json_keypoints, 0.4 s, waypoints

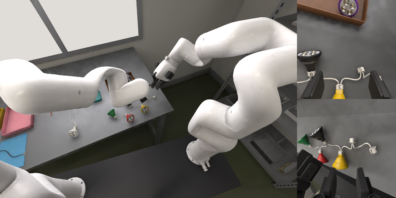R 451 -205 121, -15 59 -80, -1 -81 -59, 29. L 422 -86 109, 55 -5 -83, 29 -92 25, 63. Camera -32 -20 696, 56 -16 -81, -27 -96 0
{"right": {"points": [469.1, -274.7, 216.7, 451.3, -184.9, 135.5, 450.7, -224.2, 106.7]}, "left": {"points": [355.2, -79.9, 208.6, 434.0, -124.0, 119.2, 409.4, -47.0, 98.5]}}

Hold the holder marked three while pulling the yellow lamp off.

{"right": {"points": [453.6, -226.9, 211.6, 432.9, -137.7, 130.4, 433.6, -177.0, 101.6]}, "left": {"points": [260.8, -97.7, 189.9, 338.3, -142.8, 99.9, 314.9, -65.4, 79.5]}}
